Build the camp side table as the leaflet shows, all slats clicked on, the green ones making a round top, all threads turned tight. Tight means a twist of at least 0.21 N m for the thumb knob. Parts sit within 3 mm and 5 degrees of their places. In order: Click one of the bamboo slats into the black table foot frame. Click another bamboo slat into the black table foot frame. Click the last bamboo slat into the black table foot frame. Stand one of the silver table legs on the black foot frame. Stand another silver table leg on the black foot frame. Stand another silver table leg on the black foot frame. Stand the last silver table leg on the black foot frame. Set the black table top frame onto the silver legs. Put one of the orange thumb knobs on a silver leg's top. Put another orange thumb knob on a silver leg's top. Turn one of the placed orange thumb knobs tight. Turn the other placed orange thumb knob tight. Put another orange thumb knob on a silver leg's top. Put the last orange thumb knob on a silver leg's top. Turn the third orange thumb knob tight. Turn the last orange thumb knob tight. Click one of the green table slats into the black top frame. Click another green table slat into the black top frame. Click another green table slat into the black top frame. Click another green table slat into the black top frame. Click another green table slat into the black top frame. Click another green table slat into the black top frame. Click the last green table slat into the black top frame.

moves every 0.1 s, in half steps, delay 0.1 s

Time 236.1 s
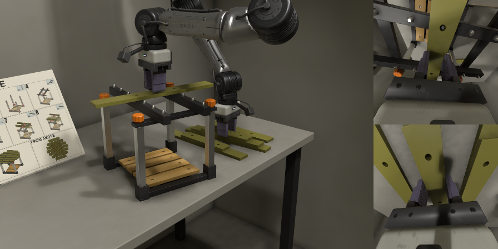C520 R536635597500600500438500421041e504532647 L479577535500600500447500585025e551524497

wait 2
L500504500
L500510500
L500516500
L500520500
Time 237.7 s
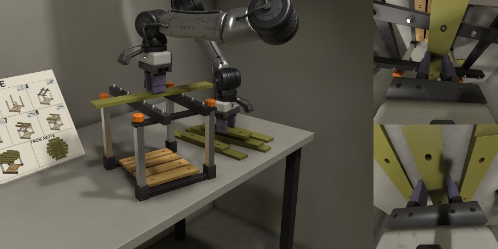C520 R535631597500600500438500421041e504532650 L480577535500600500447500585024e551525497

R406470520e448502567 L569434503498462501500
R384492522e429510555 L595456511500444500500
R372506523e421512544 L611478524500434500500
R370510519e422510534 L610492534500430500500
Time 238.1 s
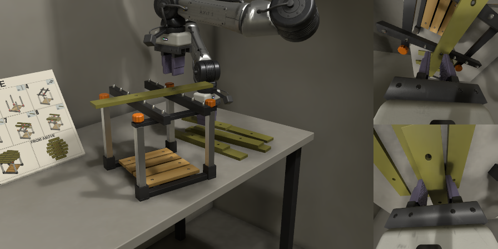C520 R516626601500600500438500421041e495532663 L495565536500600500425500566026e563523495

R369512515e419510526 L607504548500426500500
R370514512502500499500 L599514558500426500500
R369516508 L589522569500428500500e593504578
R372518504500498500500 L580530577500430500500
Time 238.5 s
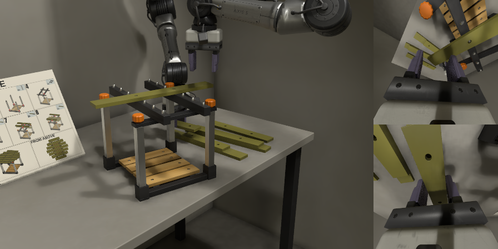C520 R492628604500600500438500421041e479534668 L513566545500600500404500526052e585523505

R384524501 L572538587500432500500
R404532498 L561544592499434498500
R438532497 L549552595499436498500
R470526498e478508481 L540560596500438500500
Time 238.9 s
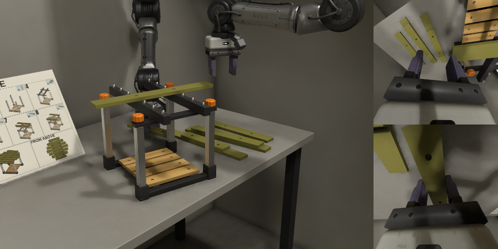C520 R467634604500600500439500421041e465535667 L529575564500600499404500472052e600524523

R493516500 L533572595501442502500
L523580592500448500500
L515590586500452500500
R500500500 L508596576500458500500
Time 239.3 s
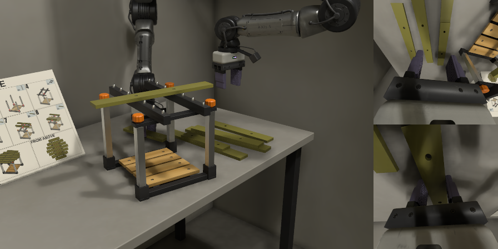C520 R465637604500600500439500421041e462536665 L535590584501600499422500437052e605525544

L506606561500468500500
L501612547500476500500
L499610532501486502500
L499598517
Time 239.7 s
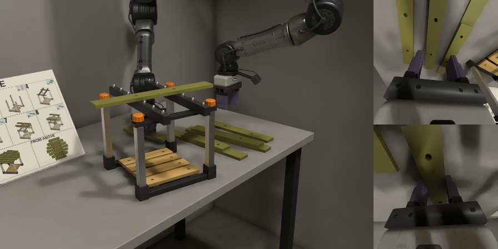C520 R465637604500600500439500421041e462536665 L536612596501600499438500422052e600528559

L499572506
L499544503
L500520500
hold
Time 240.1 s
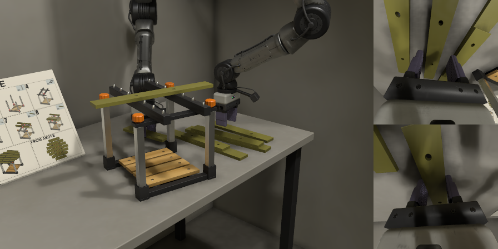C520 R465637604500600500439500421041e462536665 L536626597500600500439500421052e593532562

hold
L500500500
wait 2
R500506500 L500514500
R502512499 L500530500
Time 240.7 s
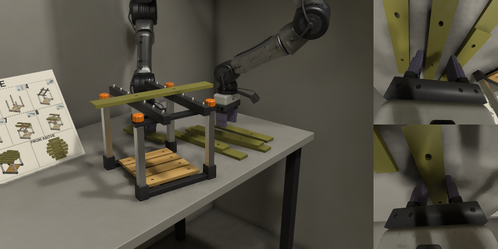C520 R465637604500600500439500421041e462536665 L536626597500600500438500421052e593532562

R502516499501502502500 L500546500
R502514499 L500552500500502500500
L500544500
L500528500
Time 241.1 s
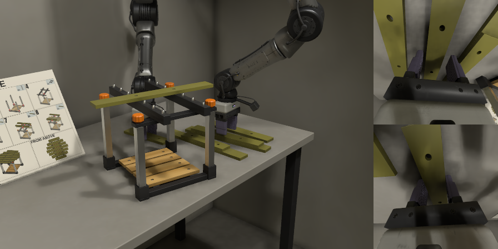C520 R465640603500600501438500421041e464537662 L536634597500600500438500421052e588534564

L501512502
hold
hold
R500502500500500500510 L500500500500500500480
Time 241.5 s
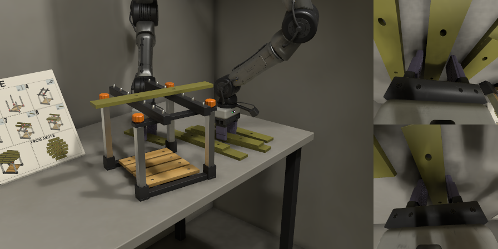C520 R465640603500600501438500421041e464537662 L536638597500600500438500422052e585535564

hold
R500500500
hold
hold
hold
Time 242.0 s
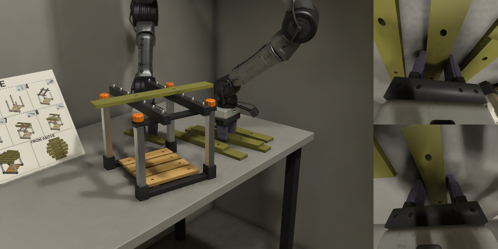C520 R465640603500600500438500421051e464537662 L536638597500600500438500422041e585535564

hold
hold
R500486500 L500484500
R503470501 L502470503
R514450503 L517466520
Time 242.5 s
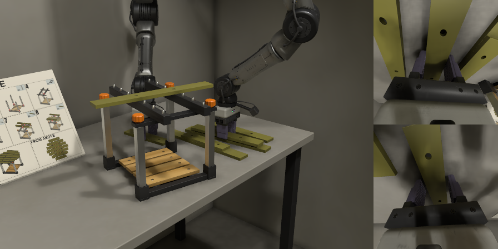C520 R465638603500600500438500421051e464537663 L536636597500600500438500422041e586535564

R532440506e510484538 L539474539
R566454507 L564488566500498500500
R595476508 L583500585e525480543
R615488502 L593502593
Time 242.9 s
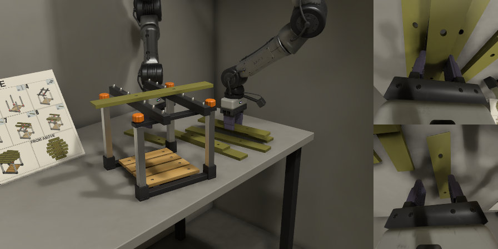C520 R474629605499600501438500421051e466534670 L545632607500600500438500421041e592532568

R613486499499500498500 L593500593
R598480494e558492498 L581506586
R575476495e542492499 L571514573
R546478494 L542520547
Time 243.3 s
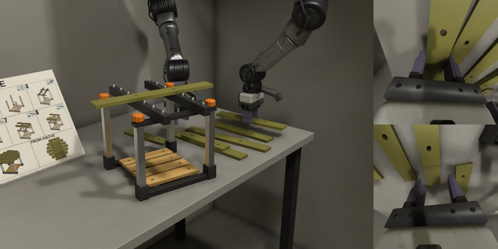C520 R494626605500600500438500421051e480533670 L561633623500600500438500421041e595528578

R523486495 L521520522
R508494497 L505516504
hold
hold
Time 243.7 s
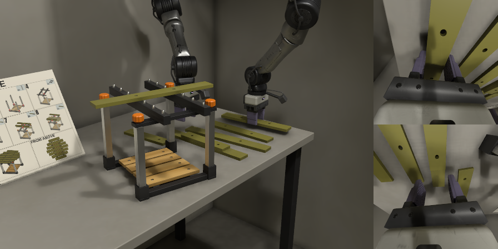C520 R500623603500600500438500421051e484532670 L567637630500600500438500421041e591528584

L500500500
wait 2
L500502500
L502506499
L501512497
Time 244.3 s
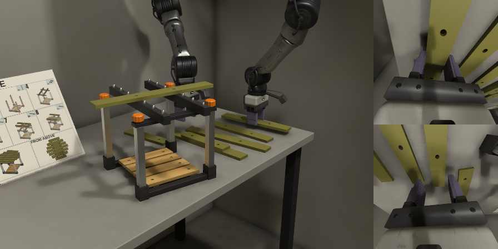C520 R500623604500600500438500421051e484532670 L567637630500600500438500421041e591528584

L501516497
L502514499
L502510499500500500510
L502506499
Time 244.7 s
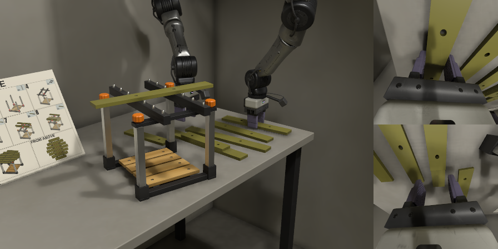C520 R500623604500600500438500421051e484532670 L567640629500600500438500421041e588529584

hold
hold
hold
hold
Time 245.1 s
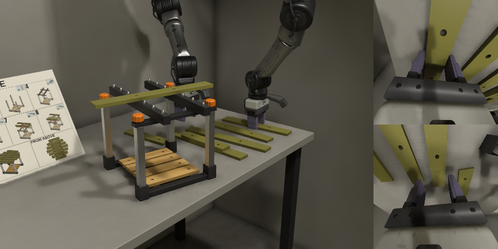C520 R500623604500600500438500421051e484532670 L568641629500600500438500421050e588529584

hold
hold
R500490500 L500482500
R498476501 L497464495
R497448502 L485454476
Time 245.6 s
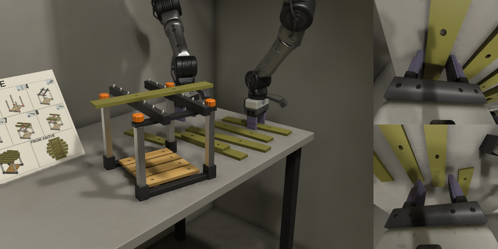C520 R500622604500600500438500421051e484532670 L567640629500600500439500421051e589529584

R491420501e497482535 L464456452
R479400501e489478543 L437470424
R468392502e487480542 L419482407e506516435
R461394499e487482535 L404486402
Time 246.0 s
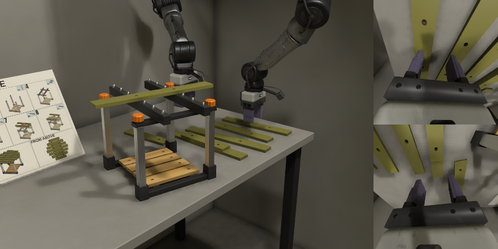C520 R498607604500600500438500421051e484528677 L561631621501600500438500421051e598527576

R458402494e486490523 L404482410
R466420488e489496509 L411482424
R477438486 L425484439
R488462489 L453496464
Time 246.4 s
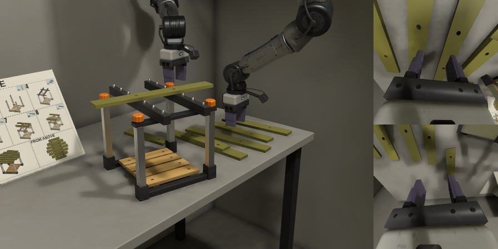C520 R492589603500600500438500421051e481525683 L544628604500600500438500421051e595531565

R496482493 L479510482
R499494498
L500506500
hold
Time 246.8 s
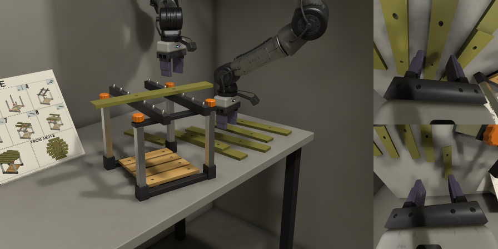C520 R489582601500600500438500421051e481526682 L536628597500600500438500421051e591533562

hold
hold
L499514503
L498530504501502502500
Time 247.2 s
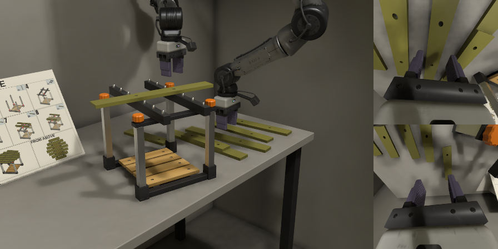C520 R489582601500600500438500421051e481526682 L536628597500600500438500421051e591533563

R500500500 L496548505
L498554504
L499546503
L499528503
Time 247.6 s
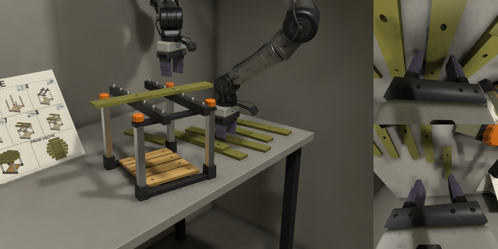C520 R489582601500600500438500421051e481526682 L535638598499600500438500422051e586535564

L500512500
hold
hold
L500500500500500500481
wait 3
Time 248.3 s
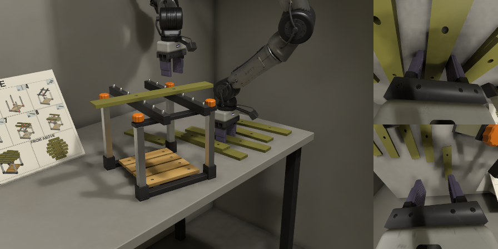C520 R489582601500600500438500421051e481526682 L535641598499600500438500422051e583536565

hold
hold
hold
hold
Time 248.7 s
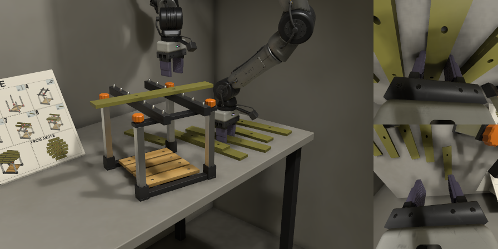C520 R489582601500600500438500421051e481526682 L535641598499600500438500422041e583536565

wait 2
R502490499500496500500 L500484500
R503476498500488500500 L501464497500502500500
R506456491500466500500 L503432493500510500500
R509444487500444500500e460518483 L505406485500518500500
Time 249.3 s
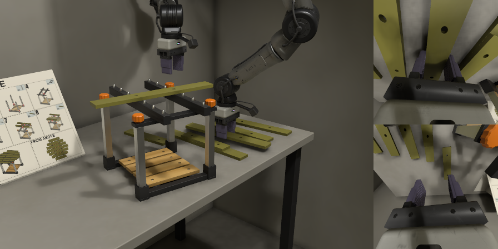C520 R490579601500600500443500418051e481526682 L535636598499600500437500422041e585535565

R514444481500428500500e448526471 L508390471500526500500
R519452481500420500500e448530460 L510390456500532500500
R524464478500414500500e450532451 L513394439498536501500
R524476478500414500500e451532446 L512402426498540501500
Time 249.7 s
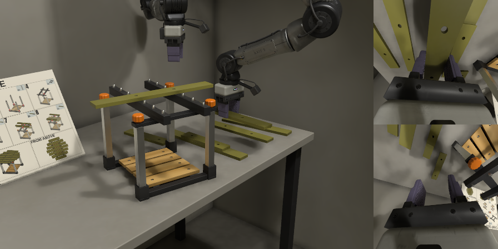C520 R492569598500600500484500401051e472530677 L537617593499600501425500434041e598530555

R525486477500414500500e453528442 L510410415498544501500
R525494477502416499500e456526438 L507418407498546501500
R526502478502416499500e457522437 L502424404499546503500
R528510480500416500500e458520439 L496428401499548503500
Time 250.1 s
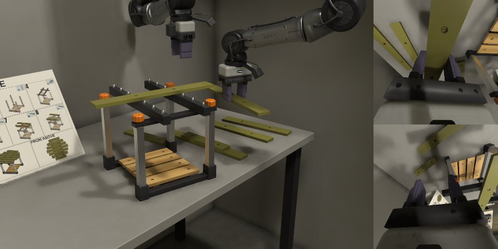C520 R498565593500600500550500413051e462536665 L539596574498600500407498462041e605524536

R529518482500414500500e460516438 L487432399499552503500
R527526483500416500500e460512438 L480438399499552503500
R527534483502416499500e462510437 L468442399500554504500
R528540484502416499500e464508437 L457446404500556504500
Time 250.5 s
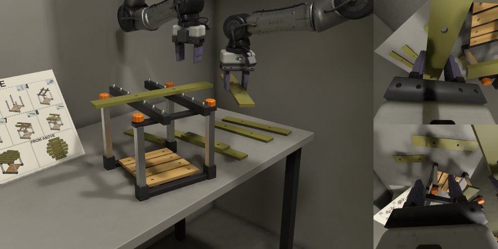C520 R504570589499600500591501458051e454540653 L537582554496600501400496498041e606515514

R529550486502416499500e467504438 L446450411500558504500
R527560490500416500500e468502440 L435454418500558504500
R525572491499418498500e473500439 L422460427502558506500
R526580493501420497500 L411464436503558505500
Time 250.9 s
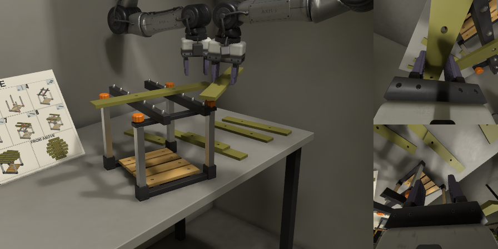C520 R510581587499600500599501516051e447541639 L525572536494600504408493538041e599508497

R525592494502424499500 L401470449503556505500
R524602497500430500500 L393476459502554503500
R521612499499446498500 L387488472502554503500
R516616499501466497500 L387498482502550503500
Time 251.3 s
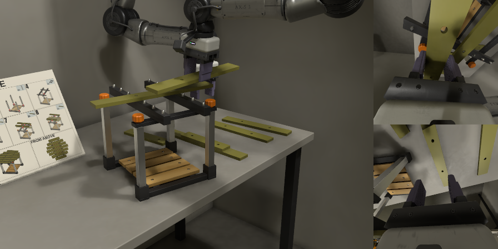C520 R515600586499600500577501563051e445541628 L505566526493599508430489571041e583508487

R510612501501484497500e531504478 L400520493502534503500
R508600502e534504483 L421536499501520502500
R504572502 L456536502
R503542501500500500500 L482526502
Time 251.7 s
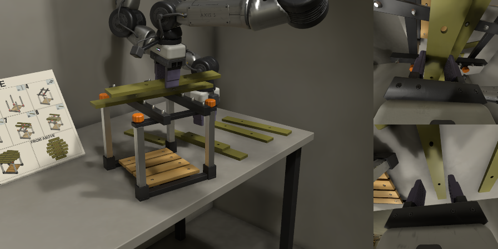C520 R516622586500600500570500572051e451541623 L486571525494599511448488584041e564513485

R502518499 L500514500
L502510499500500500500
hold
R500500500 L500504500
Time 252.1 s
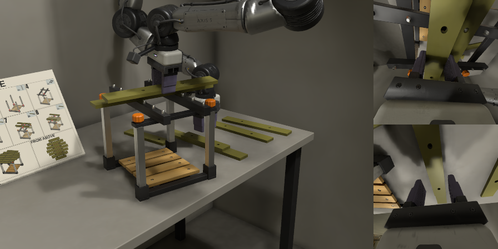C520 R517626586500600500570500572051e454542622 L485574524494599511448488584041e562515486

hold
hold
hold
R498514501 L503506501
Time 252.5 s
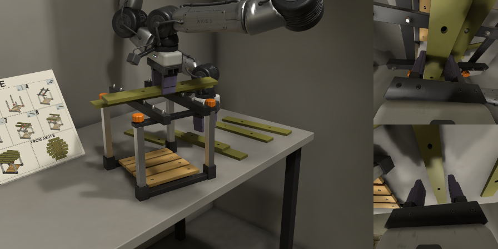C520 R517626586500600500570500572051e454542622 L485575525494599511448488584041e562515486

R498530501 L504514502
R499546503 L506520501
R501552502499502498500 L504522500
R498544501 L502518499
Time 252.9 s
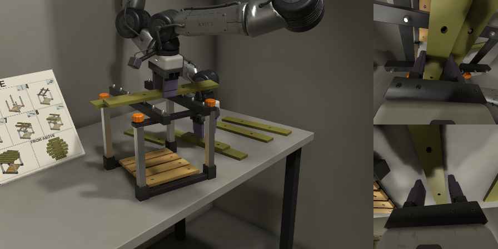C520 R516633586500600500570500572051e457542621 L486578525494599511448488584041e562516487

R497528499 L500512500
R498514501
L500502500503500501500
hold
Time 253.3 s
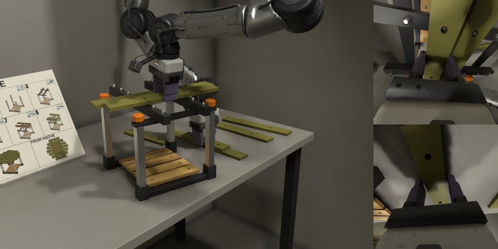C520 R516638586500600500570500571051e461542620 L486580525495599510448489585041e562516488

R500498500500500500481 L501502502503500501510
L501502502501500502506
R500500500
hold
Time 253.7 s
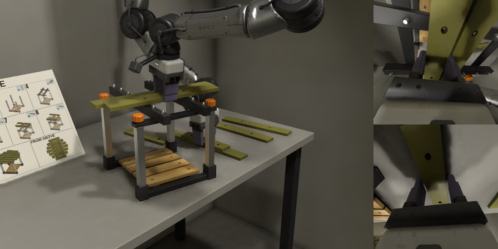C520 R516638586500600500570500571046e461542621 L486580525494599511448487584041e562516488

L500502500502500499500
L499502503
hold
L499496503493500497500
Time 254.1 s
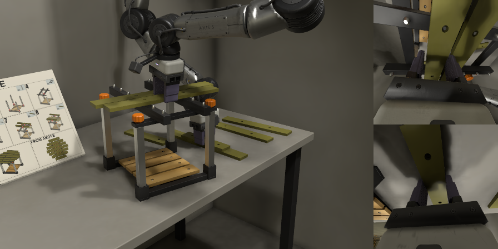C520 R516638586500600500570500571041e461542620 L486580525494599512448487584047e562516488

L499490503488500493500
L498486501485500491500
L499486498485500491500
L499490498490500495500
